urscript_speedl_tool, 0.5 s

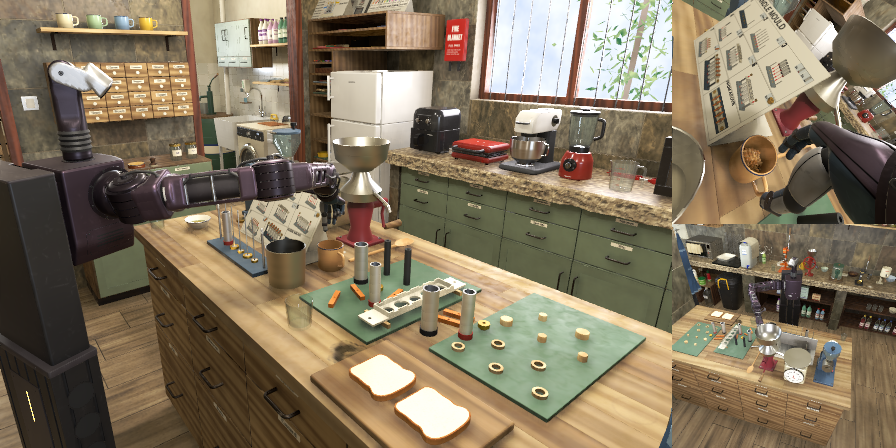R -25 466 1329, -1 100 0, 27 0 96, 51, tips 13 8 104, 20 71 105, 5 71 105, -8 34 56, -18 33 50. Base. Camera 1537, 0 33 94, 100 1 0

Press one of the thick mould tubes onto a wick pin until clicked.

speedl(in_tool([-0.185, -0.057, 0.019, 0.01, 0.00, 0.00]), a=5)
rq_move(96)
set_thumb([0.000, 0.000, 0.000])
set_index([0.000, 0.000, 0.000])
set_middle([0.000, 0.000, 0.000])
set_ring([0.000, 0.000, 0.000])
set_little([0.000, 0.000, 0.000])
set_base([0.000, 0.000, 0.000])
